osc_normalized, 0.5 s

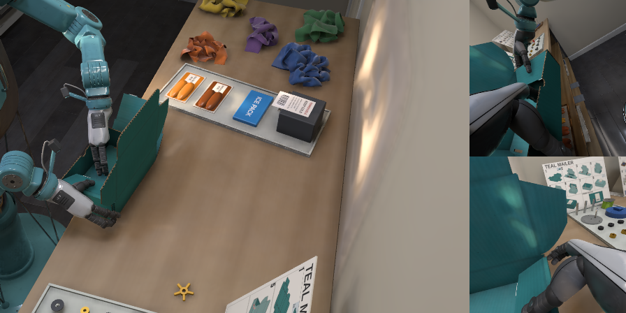R 486 -112 915, 29 67 -69, 80 -56 -21, 93, tips 18 -11 123, 21 98 125, 4 97 125. L 401 59 880, -2 5 -100, -43 90 5, 96, tips 16 10 123, 21 -106 124, 4 -108 126. Base. Camera 905 -796 1883, -11 69 -72, 97 22 7

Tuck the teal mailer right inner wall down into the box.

[-0.060, -0.014, -0.003, -0.140, 0.022, -0.234, 0.04, 0.009, 0.184, 0.008, 0.000, -0.120, 0.006, 0.007, -0.071, -0.001, 0.000, 0.000, 0.000, 0.000, 0.000, 0.000, -1.00, 0.000, 0.000, 0.000, 0.000, 0.000, 0.000, 0.000, 0.017, -0.002, 0.000, 0.000, 0.000]
